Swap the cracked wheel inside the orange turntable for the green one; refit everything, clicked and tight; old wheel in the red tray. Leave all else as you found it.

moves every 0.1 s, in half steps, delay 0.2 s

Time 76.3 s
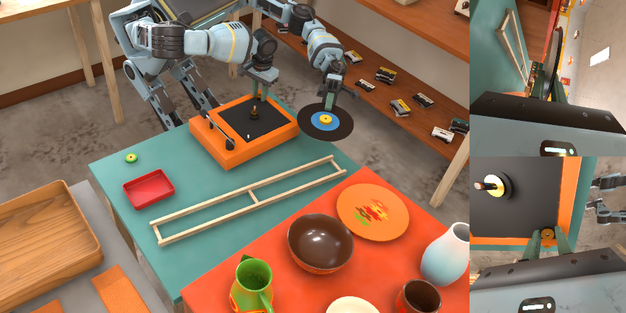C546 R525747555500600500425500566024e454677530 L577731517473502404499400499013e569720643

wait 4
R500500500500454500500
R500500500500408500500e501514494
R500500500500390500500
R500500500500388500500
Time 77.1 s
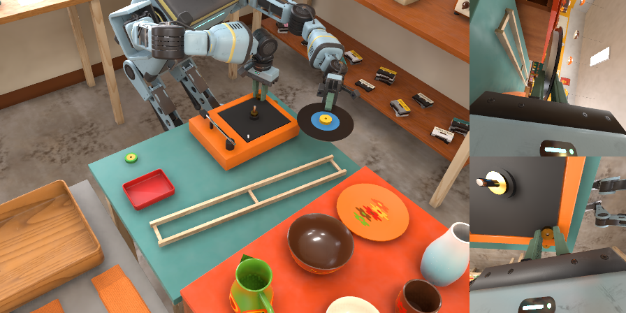C546 R525747555500600500417500555023e454678529 L577731517473502404499400499013e569720643

R500500500500390500500
R500500500500390500500
R502500500500390500500e502514496
R502500500500388500500
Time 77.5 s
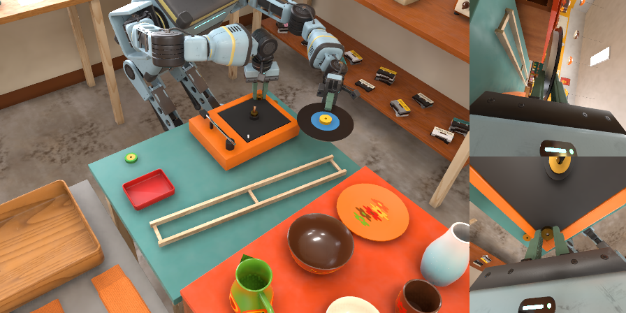C546 R525747555500600500403500475022e454683528 L577731517473502404499400499013e569720643

R502500500500390500500
R502500500500390498500
R502500502500388498500e500512496
R502500502500388498500
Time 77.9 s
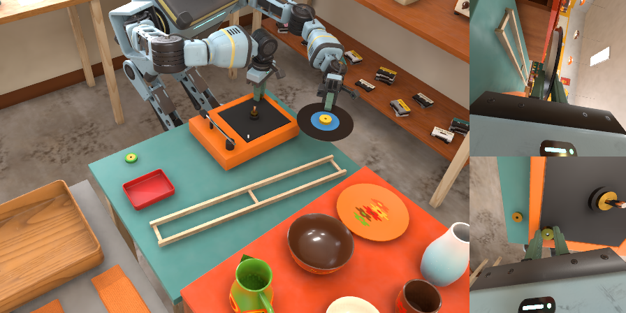C546 R525747555499600500453500412022e454687526 L577731517473502404499400499013e569720643

R502500502500388498500
R502500502500390498500
R502500504500388498500e502510498
R502500504500390498500
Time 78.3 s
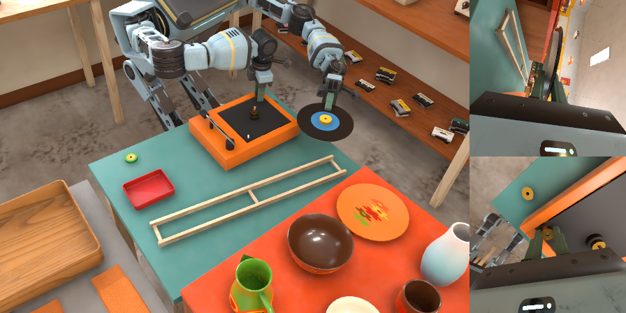C546 R525747555500600500544500410022e454691525 L577731517473502404499400499013e569720643

R502500504500390498500
R502500504500390498500
R502500504500390498500e500510498
R500500504500390500500
